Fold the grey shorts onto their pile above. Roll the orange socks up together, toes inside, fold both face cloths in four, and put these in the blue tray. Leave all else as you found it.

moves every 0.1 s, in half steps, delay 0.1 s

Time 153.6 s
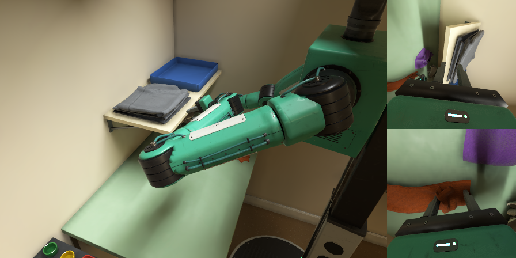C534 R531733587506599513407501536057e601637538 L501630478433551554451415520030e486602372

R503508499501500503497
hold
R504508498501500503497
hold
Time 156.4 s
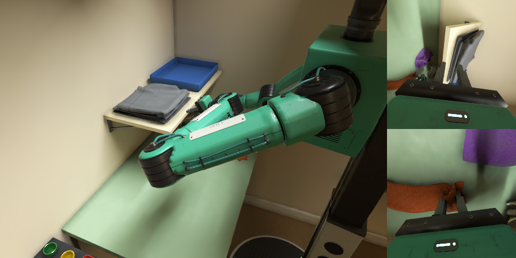C534 R531733587506599513407501536020e601638538 L501630478433551554451415520030e486602372

R504510498499500502497
hold
R505508499501502503497
hold
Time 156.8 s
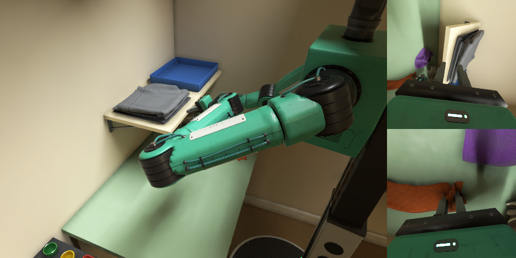C534 R531733587506599513407501536016e600637538 L501630478433551554451415520030e486602372

R505508499500500500497
hold
R505510499500500500497
hold
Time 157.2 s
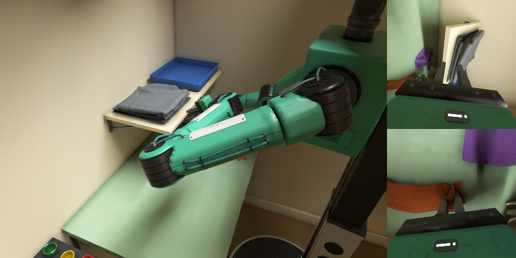C534 R531733587506599513407501536013e600637538 L501630478433551554451415520030e486602372

R505508499502500501497
hold
R505510499500500500497
hold
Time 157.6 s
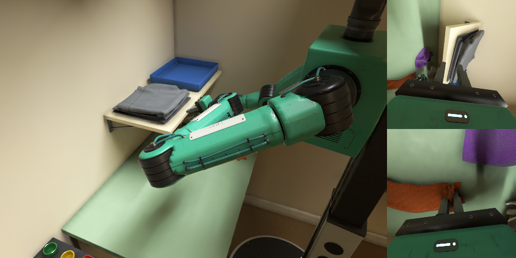C534 R531732587506599513407500536009e601638538 L501630478433551554451415520030e486602372

hold
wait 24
L501498503501500503500
L499496506500504507500
L496492511498508511500e502504497
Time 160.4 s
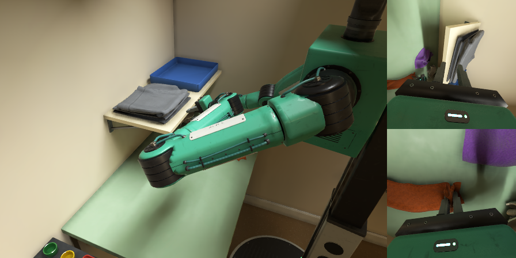C534 R531732587506599513407501536009e600637538 L501630478433551554451415519030e486602372

L494486518499514518500e504508493
L493480524499518525500e504508493
L491476527497520533500e503508495
L490472529495522541500e506510494
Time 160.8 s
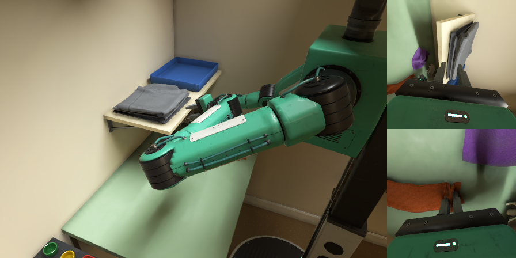C534 R531732587506599513407501536009e600637538 L499628482432543560464410524030e487603371

L494468531494526547500e507512492
L497464533493528556500e508514491
L502460533490528566500e508516491
L508458530488526574500e509516489
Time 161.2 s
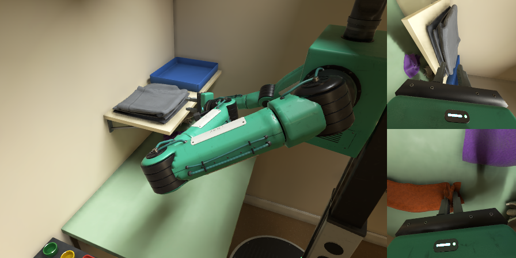C534 R531732587506599513407501536009e600638538 L498621488433522571502405532030e488605370

L516458528485526582500e510516487
L524462526483524589500e511518485
L535468523479522596500e512518486
L545474521480518604500e512518486
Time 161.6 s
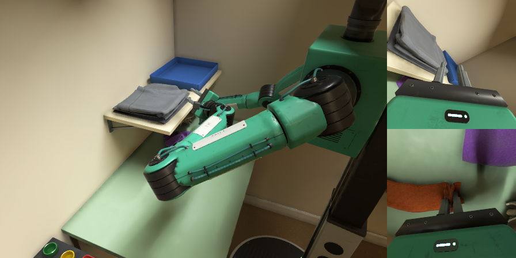C534 R531732587506599513407501536009e600638538 L500613494443493582560428536030e490609367

L555484518478516610500e513520485
L562498513478512614500e513520485
L569512508479508620500e513518485
L573528505480506622500e513518485
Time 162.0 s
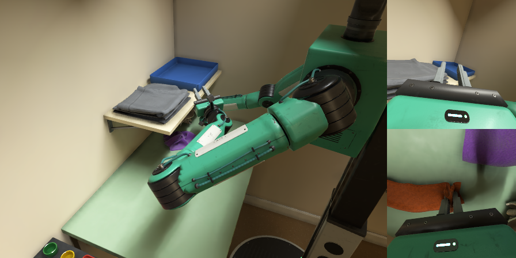C534 R531732587506599513407501536009e600637538 L511609498468471590594499533030e493613364

L572546502481504625500e513518485
L572560500484504624500e513516485
L567574495485504625500e513514485
L561586491486504624500e512514486
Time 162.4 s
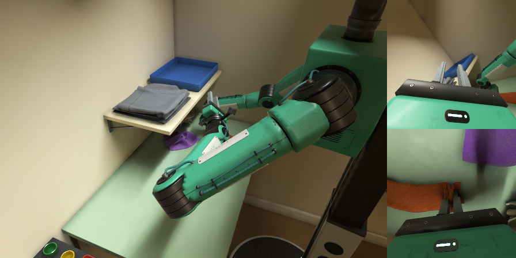C534 R531732587506599513407501536009e600637538 L526619498500469595557578525030e496617361

L551594488488506620500e512512486
L540598486491508615500e511510488
L531602483492508611500
L523602481493510604500
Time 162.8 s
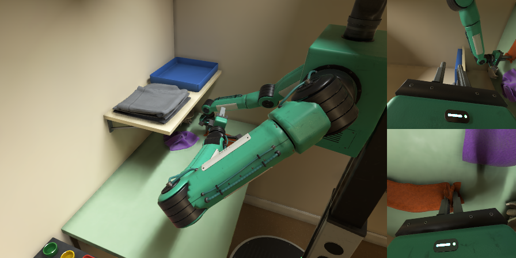C534 R531732587506599513407501536009e600637538 L537639496523488597475595518030e499621357

L514598480493512595500
L505590480495512589500
L499582478495510580500
L496572479494510570500
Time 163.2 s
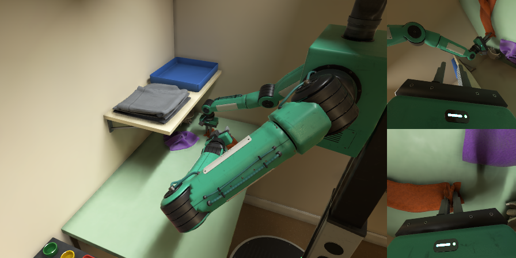C534 R531732587506599513407501536009e600637538 L540660492530512595419555519030e501622355

L492562482493510561500
L490552485494510550500
L492540486496508539500
L494528490497506529500
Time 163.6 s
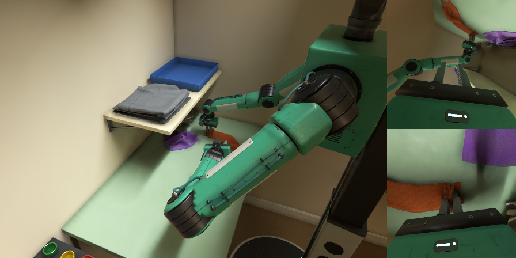C534 R531732587506599513407501536009e600637538 L538674487527529592404514524030e503624353

L499518495498504520500
hold
L502500501
hold
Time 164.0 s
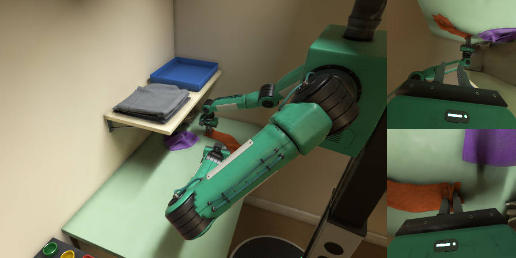C534 R531732587506599513407501536009e600637538 L537678486525534590404500527030e504624352

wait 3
L501500503
hold
L501500503
hold
hold
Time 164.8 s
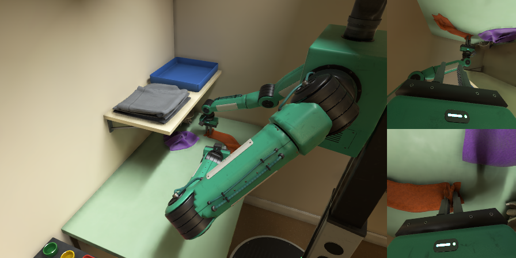C534 R531732587506599513407501536009e600637538 L537678486525534590404500527030e504624353

hold
R505510499499502502497
R505510499499502502504
R505510499500500500504
hold
R506508497502500501500
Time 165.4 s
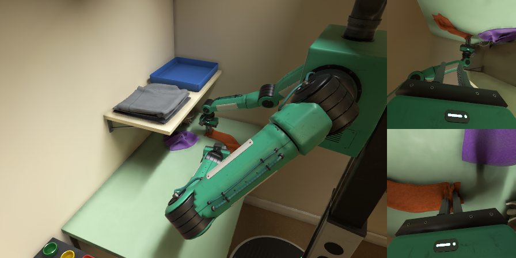C534 R531732587506599513407501536008e600637538 L537678486525534590404500527030e504624353

R511502497503500506500
R519492495505500512500
R528476491507498520500
R536462486508496526500e622540508
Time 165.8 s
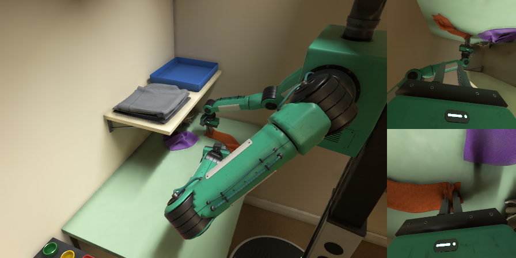C534 R532732587502599515407496536008e607641538 L536678486525534590404500527030e504624353

R539452484508496526500
R539448484508496523500
R539446484505496519500
R540446482504498514500
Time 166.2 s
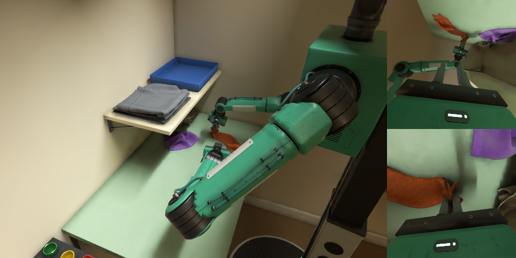C534 R540723584484597521408478533007e632648539 L537678486525534590404500527030e504625352

R541446480501500510500
R541446480501500510500
R540444479501498510500
R538444478501498510500
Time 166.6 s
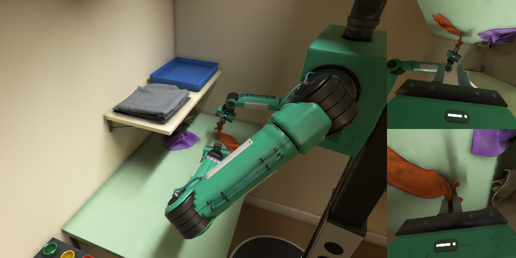C534 R548712580476594522410469532007e649649539 L537678486525534590404500527030e503624353

R535442479499498509500e557486510
R533440480500498507500
R530438480500496504500
R526438478499496502500
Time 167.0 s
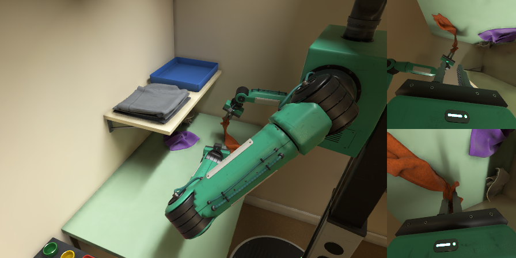C534 R555699576469592523412464530007e662646540 L537678486525534590404500527030e503624353

R525438477497496501500
R521438475497496501500
R518436476498494499500
R518436473498494499500e515480518
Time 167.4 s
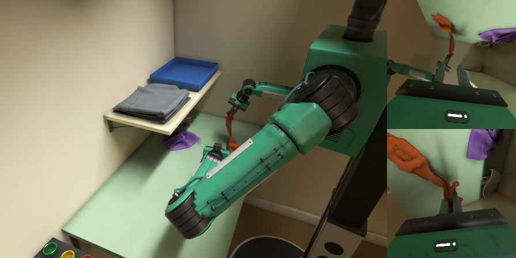C534 R560686572468592520412463528007e669643542 L537678486525534590404500527030e503624353

R515436474497496501500e512482519
R511434474497496501500
R505434475497492501500
R501432475498490499500
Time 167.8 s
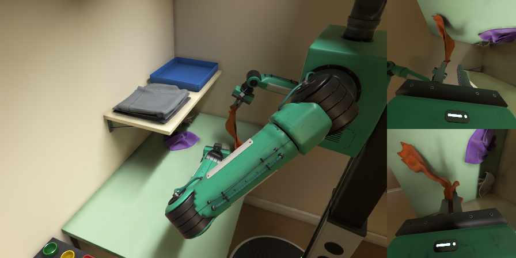C534 R563673567467593518410464526007e672639545 L537678486525534590404500527030e503625353

R500434472498488499500
R497434468498486499500
R496436467498486499500
R494438466500486500500
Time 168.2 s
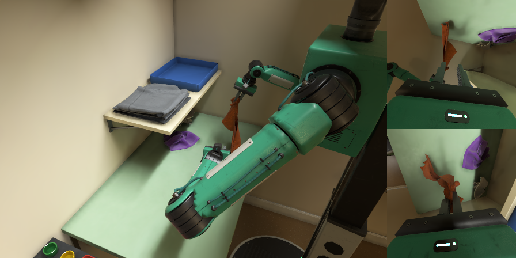C534 R563659561467593514408464518007e670636549 L537678486525534590404500527030e503624353

R493440464498486499500
R493438464498488499500
R490438462498488499500e461480531
R490442462498488499500e467462546
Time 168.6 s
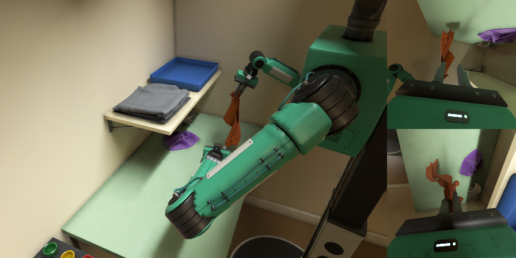C534 R562646554466594510407465510007e664635553 L537678486525534590404500527030e503625353

R494456471499490497500e476462542
R495470481500492500500e482474527
R499484490e490488513
Re495496504
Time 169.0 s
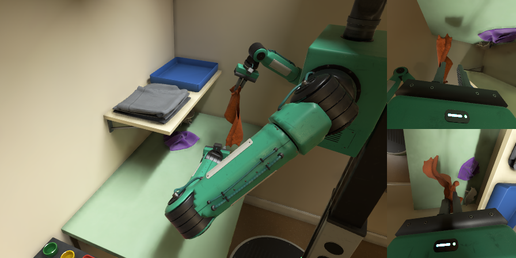C534 R559636548466594507406466503007e659628561 L537678486525534590404500527030e503624353

hold
hold
hold
hold
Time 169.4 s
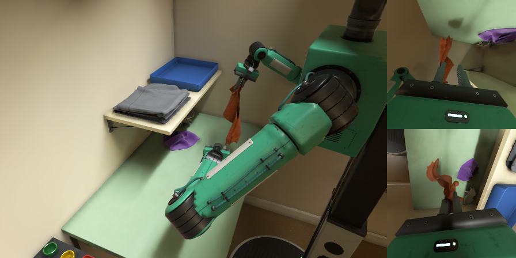C534 R560636548466594507406466503007e658627562 L537678486525534590404500527030e503625353

hold
hold
hold
hold
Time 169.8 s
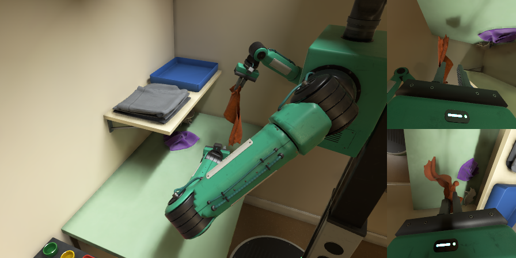C534 R559636548466594507406466503007e658627562 L537678486525534590404500527030e503625353

hold
hold
hold
hold
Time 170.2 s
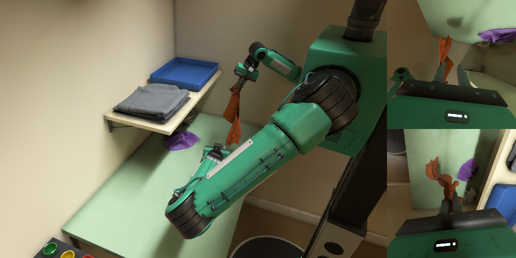C534 R559636548466594507406466503007e658627562 L537678486525534590404500527030e503625353

hold
hold
hold
hold
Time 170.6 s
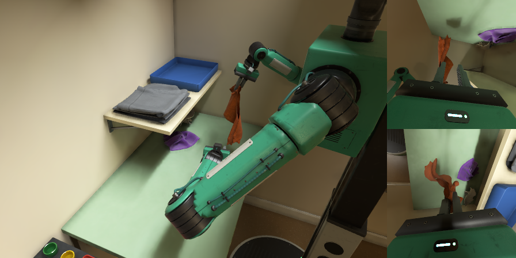C534 R559636548466594507406466503007e658627562 L537678486525534590404500527030e503625353

hold
hold
hold
hold
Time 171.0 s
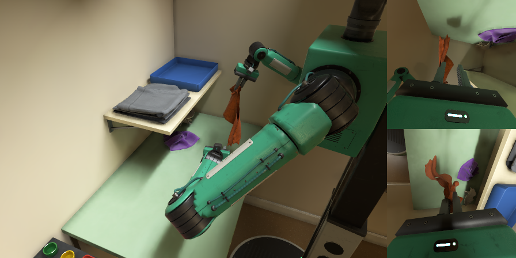C534 R559636548466594507406466503007e658627562 L537678486525534590404500527030e503625353

hold
hold
hold
R497490494500496500500e489492507 L501498498500500500540
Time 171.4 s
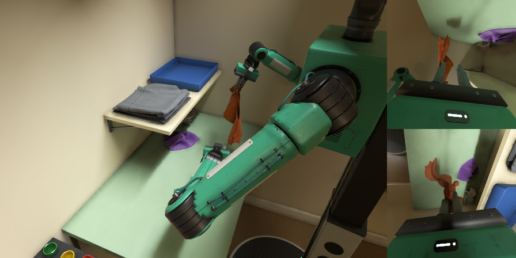C534 R559636548466594507406466503007e658627562 L537678486525534590404500527030e503625353

R491482488500492500500e481482517 L501498498500500500540
R485472482500490500500e473470526 L501498498500500500540
R481464480500488500500e469464530 L501500498500500500522
R481462477500486500500e466462531
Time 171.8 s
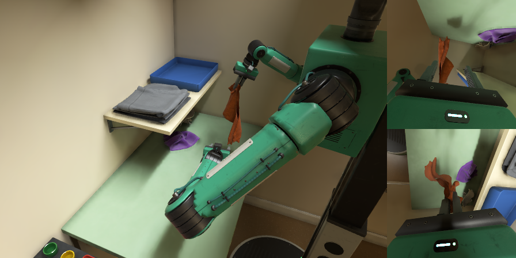C534 R557633546466594506406466499007e655624565 L537678486525534590404500527070e503624353

R480464475499484502500e465462528
R478464474499484502500e463464525
R478464474500486500500e458474517
R479466472500486500500e455476513
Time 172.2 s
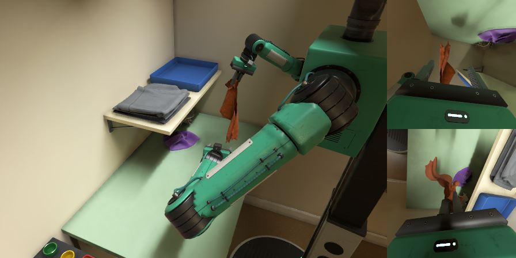C534 R553625541465594502407466489007e648616571 L537678487525534590404500527086e503625353

R479468469500484500500e459474515
R480470467500484500500e456478512
R478470466499484502500e456478509
R479472465497484501500e458476508
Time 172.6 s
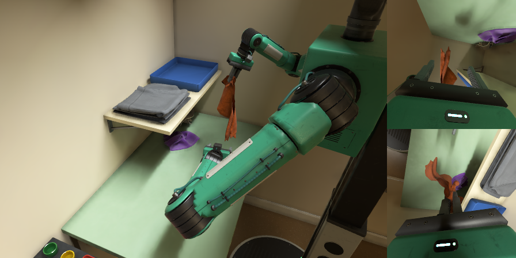C534 R548619536466594498408466479007e639611574 L537678487525534590404500527086e503624353

R479474465498484499500e457476507
R480478463500484500500e458476506
R479480460500484500500e458474506
R479480460500488500500e455478502
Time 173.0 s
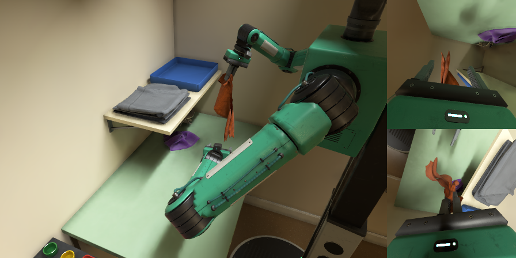C534 R543614528466594494411466468007e630606576 L537678486525534590404500527086e503624353

R479482460500490500500
R480484459499492502500e456486496
R481486457499494502500e459476499
R483488458500496500500e456482496
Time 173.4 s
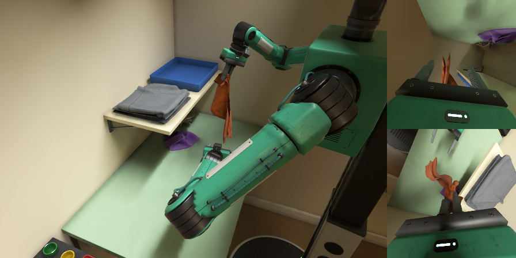C534 R538610520467594491414466462007e621602576 L537678486525534590404500527086e503625353

R484490461500494500500
R487492467
R492494477
R496496484500498500500
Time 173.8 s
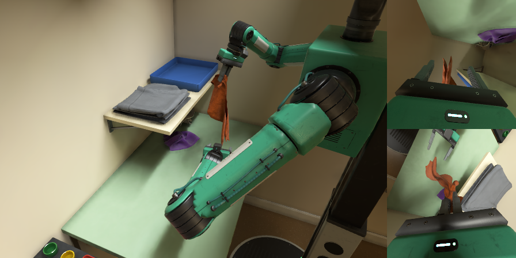C534 R534608512467594490415466459007e612599574 L537678486525534590404500527086e503625353

R497498485
R496498479e484494495
R494498474e480486498
R493498473e479482497
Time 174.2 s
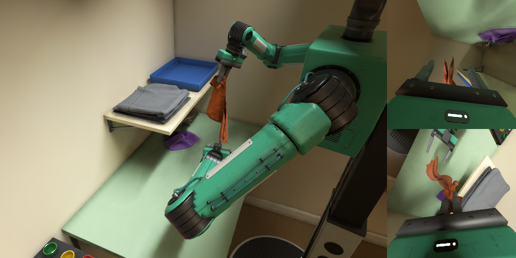C534 R533608509467594490416466458007e609599573 L537678486525534590404500527086e503624353

R493498473e479486497
R494496474e478488494
R495498472e477498491 L503498499
R493498473
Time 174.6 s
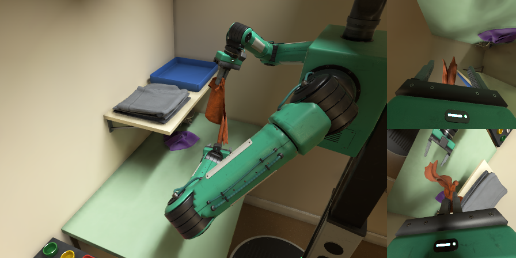C534 R531608503468594490416466458007e604596572 L537678486525534590404500527086e503625353

R493498473
R493498473
R494498474
R494498474
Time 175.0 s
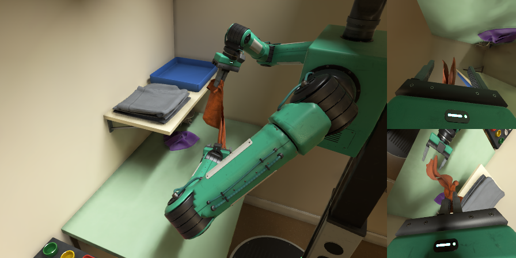C534 R528608497468594490416466458007e598596569 L537678486525534590404500527086e503624353

R494498474
R496498479
R499498486
hold
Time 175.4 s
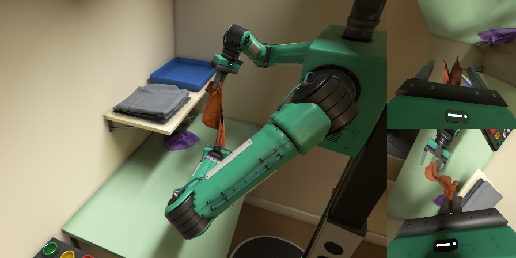C534 R527608492468594490416466458007e594596566 L537678486525534590404500527086e503624353

hold
R503498499
hold
hold
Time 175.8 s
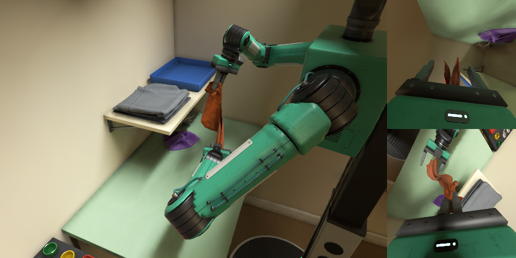C534 R527608492467594490416466458007e593596566 L537678486525534590404500527086e503624353

hold
hold
L504498498
hold
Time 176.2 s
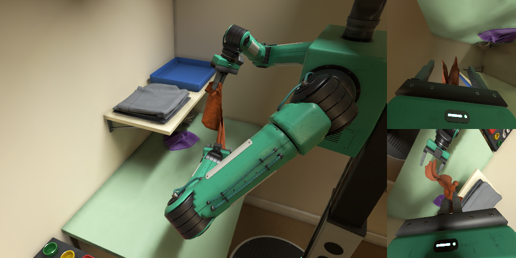C534 R527608491467594490416466458007e593596566 L537678486525534590404500527086e503624353

hold
hold
hold
hold
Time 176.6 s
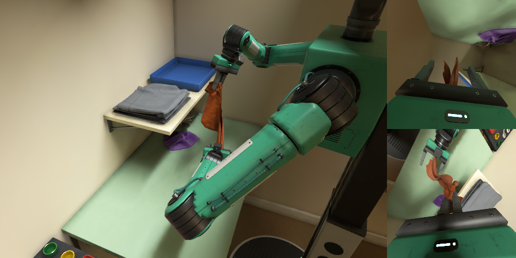C534 R527608491467594490416466458007e593596566 L537678486525534590404500527086e504624352

hold
hold
hold
hold
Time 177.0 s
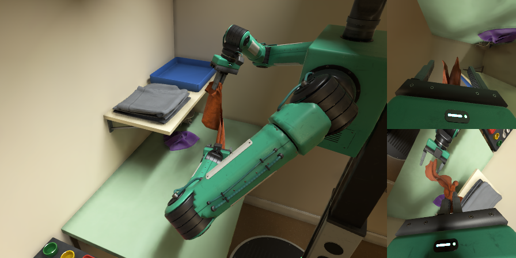C534 R527608491467594490416466458007e593596566 L537678486525534590404500527086e504624352

hold
hold
hold
hold
